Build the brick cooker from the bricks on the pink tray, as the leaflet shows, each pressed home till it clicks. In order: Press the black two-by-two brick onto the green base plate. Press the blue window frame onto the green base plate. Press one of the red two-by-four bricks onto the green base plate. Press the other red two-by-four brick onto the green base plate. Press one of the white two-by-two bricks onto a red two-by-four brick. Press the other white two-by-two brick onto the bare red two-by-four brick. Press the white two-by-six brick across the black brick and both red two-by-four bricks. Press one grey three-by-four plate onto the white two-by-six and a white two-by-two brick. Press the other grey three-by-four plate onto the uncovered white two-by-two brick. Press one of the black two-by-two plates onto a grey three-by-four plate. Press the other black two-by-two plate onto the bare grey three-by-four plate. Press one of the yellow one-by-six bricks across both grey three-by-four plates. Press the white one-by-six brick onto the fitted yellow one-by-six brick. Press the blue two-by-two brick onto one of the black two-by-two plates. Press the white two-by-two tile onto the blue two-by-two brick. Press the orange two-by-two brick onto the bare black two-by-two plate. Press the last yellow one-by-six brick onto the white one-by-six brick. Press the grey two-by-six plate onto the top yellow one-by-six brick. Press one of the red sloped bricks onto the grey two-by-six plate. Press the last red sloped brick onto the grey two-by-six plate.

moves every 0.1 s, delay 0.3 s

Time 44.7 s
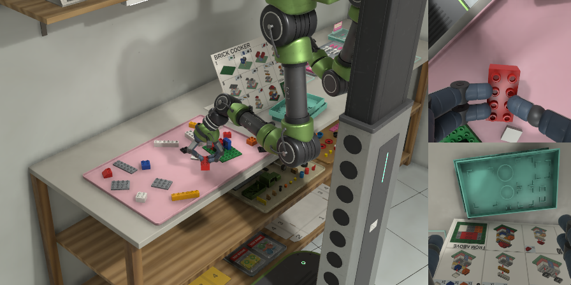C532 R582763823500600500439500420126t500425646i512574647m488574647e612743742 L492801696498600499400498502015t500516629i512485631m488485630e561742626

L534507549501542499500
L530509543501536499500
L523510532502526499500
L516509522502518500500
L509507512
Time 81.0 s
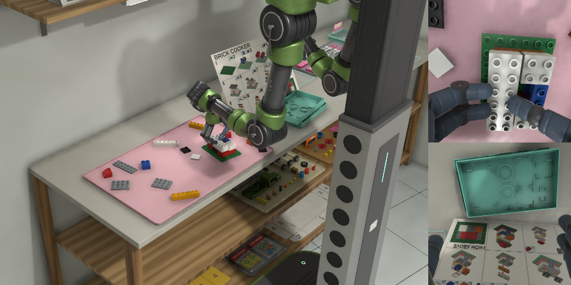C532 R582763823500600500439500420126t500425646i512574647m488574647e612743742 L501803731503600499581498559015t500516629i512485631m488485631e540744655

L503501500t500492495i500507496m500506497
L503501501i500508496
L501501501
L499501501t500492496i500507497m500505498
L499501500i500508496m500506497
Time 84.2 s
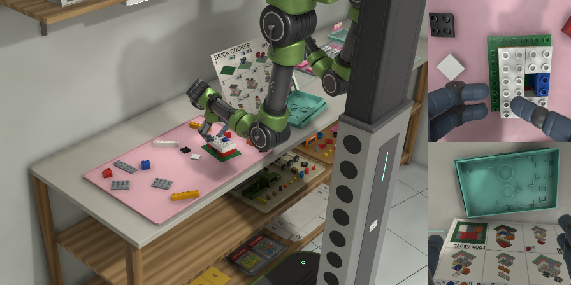C532 R582763823500600500439500420126t500425646i512574647m488574647e612743742 L498798728497600508589499546024t500521629i512480630m488480630e542745652

L471503464503543531500
L471504465497544532500
L471504466491544531500
L471505466485543529500
L470505467479543524500
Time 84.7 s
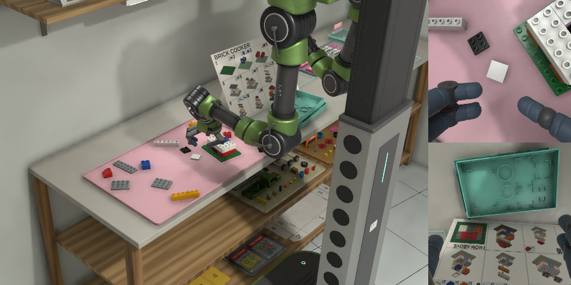C532 R582762823500600500439500420126t500425646i512574647m488574647e612743742 L485797714473591531595530495035t500527629i512475630m488475630e549745643

L470506467474543520500
L469506468470543514500
L468506468468543508500
L467507468468543501500
L467507468469543495500
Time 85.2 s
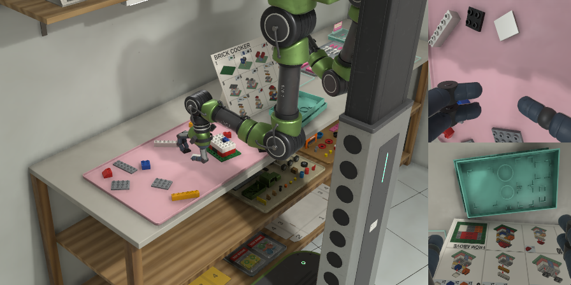C532 R582762823500600500439500420126t500425646i512574647m488574647e612743742 L474799701461587531561549438035t500527629i512474630m488475630e552745641

L467509468471543489500
L467510468474542485500
L468512470478538483500
L472513473483533484500
L479513479489525487500
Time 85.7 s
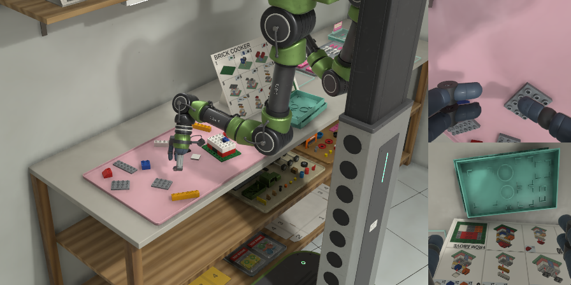C532 R582763823500600500439500420126t500425646i512574647m488574647e612743742 L461803688477597513512516402035t500527629i512474630m488475630e544745647

L487511486493518491500
L494507492497511495500
hold
hold
hold
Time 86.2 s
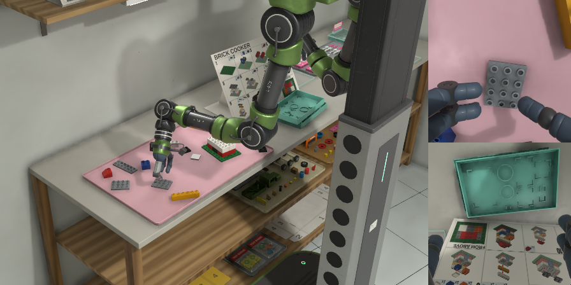C532 R582763823500600500439500420126t500425646i512574647m488574647e612743742 L453808679498600499475499403035t500527629i512474630m488475630e533743653

hold
L501505499
L501510499
L501513499
L501513499
L501511499500501500500
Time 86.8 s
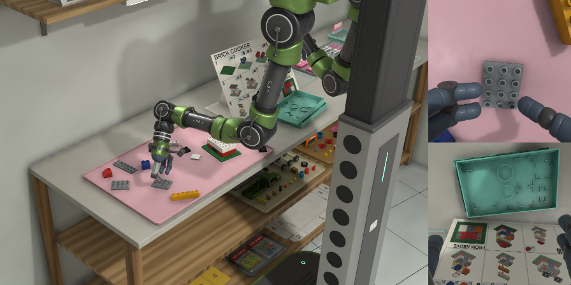C532 R582763823500600500439500420126t500425646i512574647m488574647e612743742 L452809679500600499472498404035t500527629i512474630m488475630e532743653

L500508499
hold
hold
hold
L501500500t500496500i500504500m500504500
